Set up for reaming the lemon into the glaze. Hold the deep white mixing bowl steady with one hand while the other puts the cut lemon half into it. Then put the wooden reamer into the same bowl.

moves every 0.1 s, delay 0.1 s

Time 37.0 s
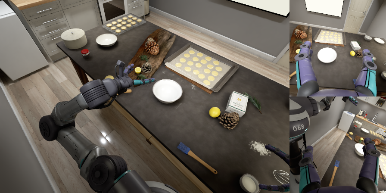C551 R577600273414519547538463585083t500450596i508549597m492549597e591583203 L497585342570522568571493430083t500550596i508451597m492451597e426612309

hold
R501500500499503502500t500504500i500496500m500496500 L502502502498498498500t500496500i500504500m500504500
R503501501496508506500t500507500i500493500m500493500 L504506505494495496500t500493500i500507500m500507500
R506501502493513511500t500510500i500490500m500490500 L507511509489491492500t500490500i500510500m500510500
R508502503491518515500t500511500i500490500m500490500 L511515513485487489500t500489500i500511500m500511500
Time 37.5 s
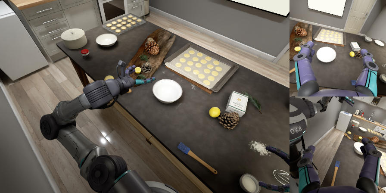C551 R579600274418514555550471582074t500457596i508542597m492542597e591584201 L499587345566523571575482436074t500543596i508458597m492458597e427612311

R509502504490521516500t500509500i500489500m500489500 L513517515483485488500t500491500i500511500m500511500
R509502504489521517500t500507500i500489500m500489500 L513517516482484487500t500493500i500511500m500511500
R509502503489521517500t500505500i500489500m500489500 L512518516482483487500t500495500i500511500m500511500
R508502503489522517500t500505500i500490500m500490500 L512518516482483487500t500495500i500510500m500510500
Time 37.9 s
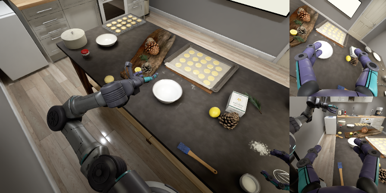C551 R583601276436506576577499564052t500466597i508529597m492529597e590585193 L504595351554532578581454463051t500534596i508471597m492471597e433609317

R508502504489522517500t500506500i500496500m500496500 L513518516482484486500t500494500i500505500m500505500
R508502504489522517500t500507500i500496500m500496500 L513518516482484486500t500492500i500504500m500504500
R509501504489521517500t500502500i500499500m500499500 L513518516482484487500t500498500i500501500m500501500
R509501504489521517500t500507499i500490498m500490498 L513517516482484487500t500493499i500509498m500509498
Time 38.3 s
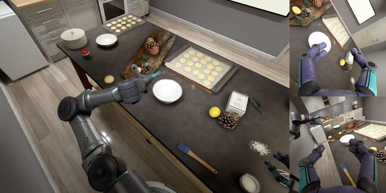C551 R587602278462506592589528535040t500473597i508524597m492524597e588585186 L510603358542544579574433498039t500527597i508476597m492476597e441608323

R508502504489522517500t500501500i500498500m500498500 L513517517482484487500t500499500i500501500m500501500
R508502504489522517500t500504500 L512517517482484487500t500498500i500501500m500501500
R508501505489522517500 L512518516482484486500t500498500i500497501m500497501
R509501505489522517500i500502500m500502500 L512518516482484486500t500498500
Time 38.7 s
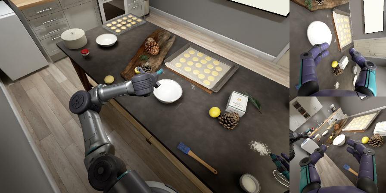C551 R591603280490516598584554500034t500476596i508521597m492521597e587585184 L515611366534558574556424533034t500525596i508479597m492479597e449607328

R509501505489522517500 L512517516483485488500i500499500m500499500
R509501505489521517500 L511515515484486489500e517503507
R509501505489521517500 L509512512487489491500e513504505
R508500505489522517500 L506508508491492493500e508504503
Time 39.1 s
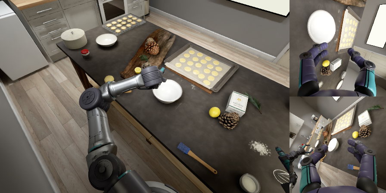C551 R595604282515532593562570466034t500477596i508522597m492522597e588585186 L520618372530569566535428560034t500523596i508478597m492478597e457608331

R508500505489522517500 L503504504496495496500
R509500505489522517500
R510501505489522517500
R509501506489522517500
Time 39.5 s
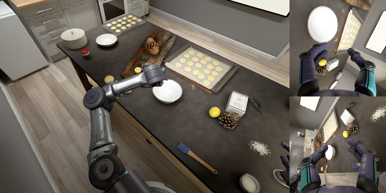C551 R599604284532553579527574439034t500477596i508522597m492522597e585576195 L521619373529571565530429564034t500523596i508478597m492478597e458609331

R509501506490521517500
R508500505490519515500
R507500504492515512500
R504500503494511509500
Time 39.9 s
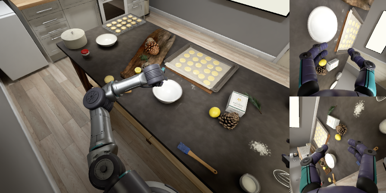C551 R603605286538571560492567426034t500477596i508522597m492522597e582571205 L520619373529570565530429564034t500523596i508478597m492478597e458609331

R502500502497507505500
R501500500499503502500
hold
hold
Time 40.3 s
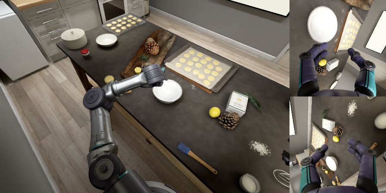C551 R603605286538574555484564425034t500477596i508522597m492522597e582571207 L520619373529570565530429564034t500523596i508478597m492478597e458609331

hold
R500501500e502504500 L500502500
R500506500e502509500 L500506500e500506500
R500512500e501514500 L500512500e500512500
R500518500e500518500 L500517500e500518500
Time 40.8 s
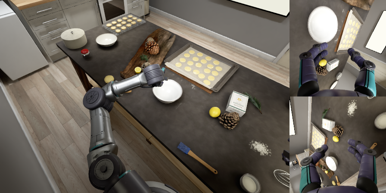C551 R604605286538574555484564425034t500477596i508522597m492522597e582572207 L521619373529570565530429564034t500523596i508478597m492478597e458609331

R500523500e500521500 L499523500499500500500e499522500
R499527500e501523500 L500527500e498524500
R499525500e501522500 L500525500e499523500
R500521500e500521500 L500521500e499521500
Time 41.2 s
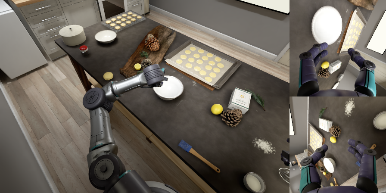C551 R603607286538574555484564425034t500477596i508522597m492522597e583573207 L521621373529571564530430564034t500523596i508478597m492478597e458610331

R500520499e500521500 L500520499e499521500
R500520499e500521500 L500521499e499521500
R500520500e500521500 L500521500e499521500
R500521500e500521500 L499520500e499521500
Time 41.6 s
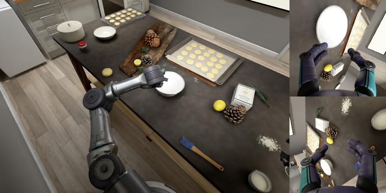C551 R603607286538574555484564425034t500477596i508522597m492522597e583573207 L521621373529571564530430564034t500523596i508478597m492478597e458610331

R500521500e500521500 L500520500e500521500
R500520500e500521500 L500520500e500521500
R500520500e500521500 L500520500e500521500
R500520500e500521500 L500520500e499521500
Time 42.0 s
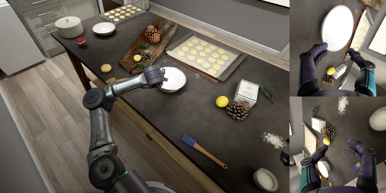C551 R603607286538574555484564425034t500477596i508522597m492522597e583573207 L520621373529571564530430564034t500523596i508478597m492478597e458610331

R500520499e500521500 L500520500e500521500
R500520499e500521500 L500520499e500521500
R500518500e499520500 L500518499e500521500
R500513500e499519500 L500513500e501519500
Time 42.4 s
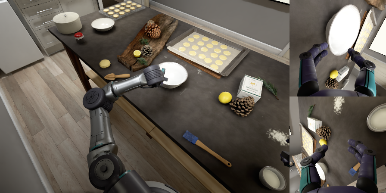C551 R604607286538574555484564425034t500477596i508522597m492522597e583573207 L520620373529571564530430564034t500523596i508478597m492478597e458610331

R500507500e499511500 L500507500
hold
hold
hold
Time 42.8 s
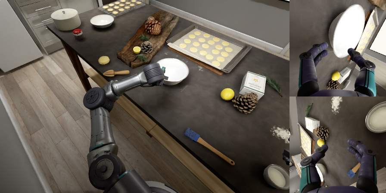C551 R604605286538574555484564425034t500477596i508522597m492522597e582571207 L520619373529571564530430564034t500523596i508478597m492478597e458609331

hold
L500502501t500499500
L503509503i500501500m500501500
L507517507
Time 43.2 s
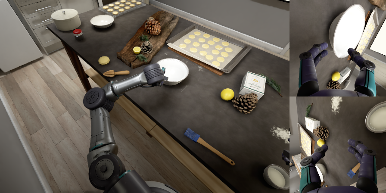C551 R604605286538574555484564425034t500477596i508522597m492522597e582571207 L521620373529571564530430564033t500523596i508478597m492478597e458609331

L511525510
L512529512
L510526512501500499500
L507520511
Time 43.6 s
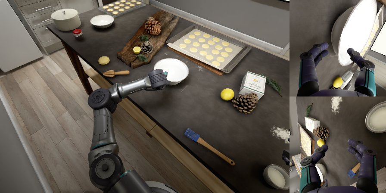C551 R604605286538574555484564425034t500477596i508522597m492522597e582571207 L526631378530571564529429564032t500522596i508479597m492479597e462612332

L505515509
L504512507
L502506504
hold
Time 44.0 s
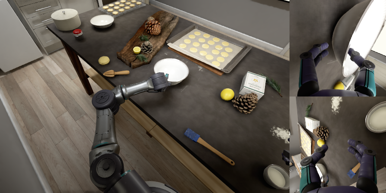C551 R604605286538574555484564425034t500477596i508522597m492522597e582571207 L527636381530570565529429564032t500522596i508479597m492479597e464614332

hold
L500500500
Lt500498500i500502500m500502500
Lt500494500i500505500m500505500
Li500505500m500505500
Lt500494500i500505500m500505500
Lt500494500i500505500m500505500
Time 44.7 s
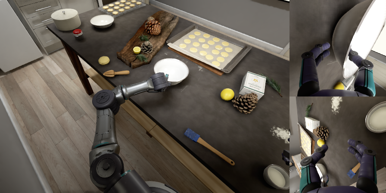C551 R604605286538574555484564425034t500477596i508522597m492522597e582571207 L527637381530570565529429564023t500517596i508483597m492483597e464614332

Lt500494500i500505500m500505500
Lt500494500i500505500m500505500
Lt500494500i500505500m500505500
Lt500494500i500505500m500505500
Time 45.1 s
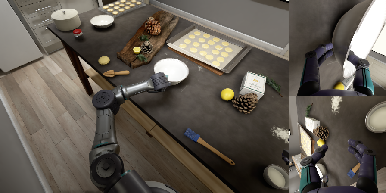C551 R604605286538574555484564425034t500477596i508522597m492522597e582571207 L527637381530570565529429564011t500511596i508488597m492488597e464614332

Li500506500m500506500
Lt500500499i500506500m500506500
Li500506500m500506500
Lt500492497i500505498m500505498
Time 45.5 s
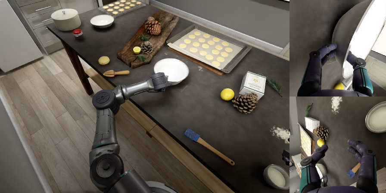C551 R604605286538574555484564425034t500477596i508522597m492522597e582571207 L527637381530570565529429564003t500509596i508494598m492495598e464614332

Lt500479488i500513492m500513492
Lt500470478i500521486m500521486
Lt500470474i500524483m500524483
Lt500472476i500525482m500525482
hold
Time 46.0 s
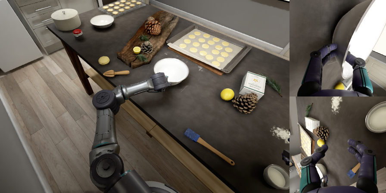C551 R604605286538574555484564425034t500477596i508522597m492522597e582571207 L527637381530571564529429564000t500505595i508494597m492494597e464614332

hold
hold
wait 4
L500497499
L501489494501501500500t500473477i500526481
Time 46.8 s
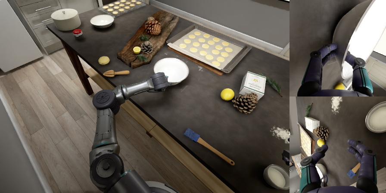C551 R604605286538574555484564425034t500477596i508522597m492522597e582571207 L527637381530571564529430565000t500505595i508494597m492494597e464614332

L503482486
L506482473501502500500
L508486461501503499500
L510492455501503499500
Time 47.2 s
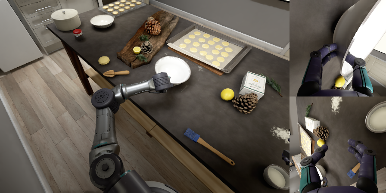C551 R604605286538574555484564425034t500477596i508522597m492522597e582571207 L530631371531571563531430564000t500505596i508493597m492496596e463612332

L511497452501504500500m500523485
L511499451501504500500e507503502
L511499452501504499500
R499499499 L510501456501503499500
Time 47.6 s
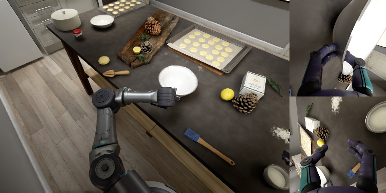C551 R604605286538574555484564425034t500477596i508522597m492522597e582571207 L534630350535571561535430562000t500505596i508494597m492496596e466612333

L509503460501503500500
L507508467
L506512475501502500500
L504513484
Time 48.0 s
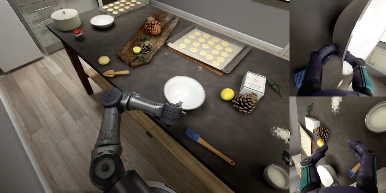C551 R603605286538574555484564425034t500477596i508522597m492522597e582571207 L537634336537571560537430561000t500505596i508494597m492496596e472613333

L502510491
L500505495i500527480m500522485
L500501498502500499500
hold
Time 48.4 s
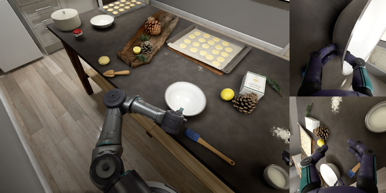C551 R603605286538574555484564425034t500477596i508522597m492522597e582571207 L538637334537571560537430560000t500505596i508494597m492496596e473614333

hold
L499499500t500478484i500521486m500517490
Lt500491496i500508496m500506497
Lt500501500i500499500m500499500
L500499500500500500500
Lt500500499i500499500m500499500
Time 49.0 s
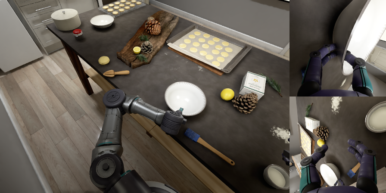C551 R603605286538574555484564425034t500477596i508522597m492522597e582571207 L538637334537570560537429560002t500508596i508493597m492496595e473614333

R500500500 Lt500499499i500499500m500498500
Lt500501499i500497500m500496500
Lt500506499i500493500m500492501
Lt500510499i500491500m500489501
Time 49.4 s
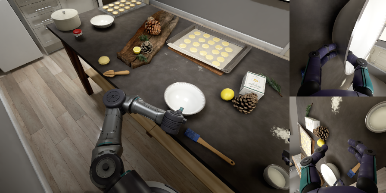C551 R603605286538574555484564425034t500477596i508522597m492522597e582571207 L538637334537571560537429560006t500510596i508491597m492493595e473614333

Lt500513499i500489500m500487501
Lt500512500i500488500m500487501
Lm500491500
Lt500503501i500495500m500495500
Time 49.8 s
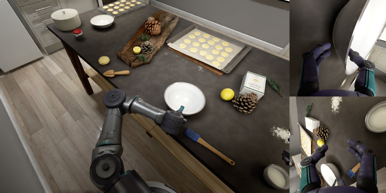C551 R603605286538574555484564425034t500477596i508522597m492522597e582571207 L538637334537571560537429560033t500523595i508479597m492479597e473614333

hold
hold
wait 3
R498500501500499500500 L499499499
R491502506500497500500 L496491494
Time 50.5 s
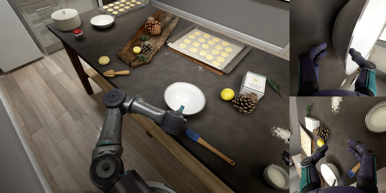C551 R603605286538574556485564425034t500477596i508522597m492522597e582571207 L538637334537571560537429560037t500525596i508476597m492476597e473614333

R483505512500494500500 L492481487
R472508519500491500500 L488472480
R464511525500488500500 L485467479501502501500e498473498
R460513528500487500500 L479473492503508507500e480473497
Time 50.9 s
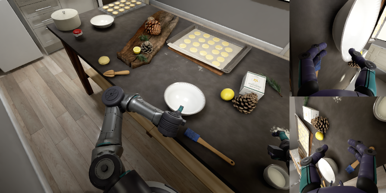C551 R592609294531574560494564424034t500477596i508522597m492522597e581570213 L533626327538570560538429559037t500525596i508476597m492476597e473607333

R459513528500487500500 L474484509504515513500
R459512528500487500500 L474494521505519517500
R459512529500486500500 L475499527506520518500
R460512529500486500500 L475501529506521519500
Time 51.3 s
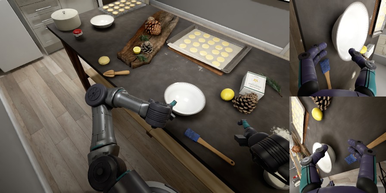C551 R575614307518574564509564424034t500477596i508522597m492522597e577570226 L522622334536574556566437541037t500525596i508476597m492476597e457604330

R460512528500487500500 L475502530506521519500
R462512525500488500500 L476502530506521519500
R467510523500489500500 L476502529506521519500
R476507517500492500500 L475502529507522519500
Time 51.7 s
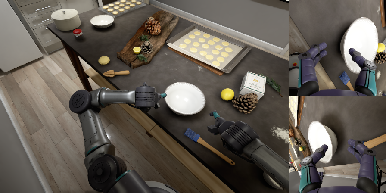C551 R559619318507574567523564426034t500477596i508522597m492522597e573574238 L512623347531579552589457512037t500525596i508476597m492476597e446607326

R484505511501494500500 L475502529507522519500
R492502506 L476502529506521519500
L476502529506521519500
L476502529506521518500
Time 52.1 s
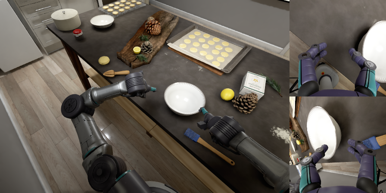C551 R554621321503574567527564428034t500477596i508522597m492522597e571575242 L501624359525583551596483479037t500525596i508476597m492476597e441609323

R500500499 L475501529506522518500
L476502529507522519500
L476502529507521519500
L475502529506521519500
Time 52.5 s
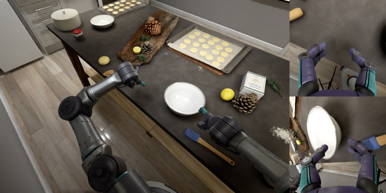C551 R554621321503574567527564428034t500477596i508522597m492522597e571575242 L491625372519584551586512450037t500525596i508476597m492476597e439609322

L476502529506521519500
L476502529507522519500
L476502528506522519500
L476502528506521519500
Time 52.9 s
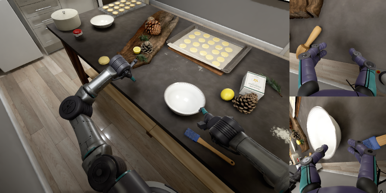C551 R554621321503574567527564428034t500477596i508522597m492522597e571575242 L480626385512583554560537429037t500525596i508476597m492476597e440609323

L476502528506521518500
L477502527506520517500
L480501524506518516500
L485501518504513513500
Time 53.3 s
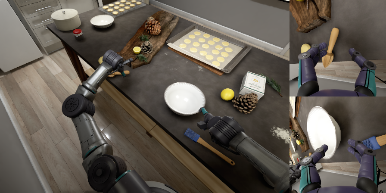C551 R554621321503574567527564428034t500477596i508522597m492522597e571575241 L471627397508581558526555421037t500525596i508476597m492476597e443609324

L489501512503509508500
L495500506502505504500
hold
hold
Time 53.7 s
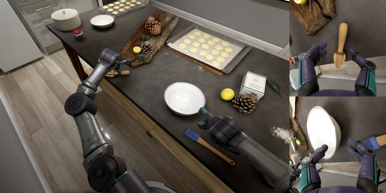C551 R554621321503574567527564428034t500477596i508522597m492522597e571575242 L468627400506580560514559420037t500525596i508476597m492476597e444608325

hold
hold
L496509504t500496500i500504500m500503500
L492520508500499500500i500503500
L490526511t500484496i500512498m500512498
